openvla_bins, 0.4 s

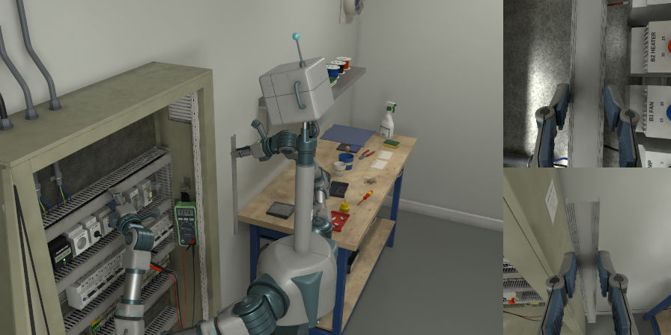R -54 -54 1945, -82 15 55, 47 -39 80, 23. L -436 97 1638, -53 -51 68, -17 85 50, 39. Base. Camera 1427, -1 -90 -43

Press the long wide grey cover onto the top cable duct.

128 128 128 128 128 128 0 128 127 127 128 128 128 79 128 128 128
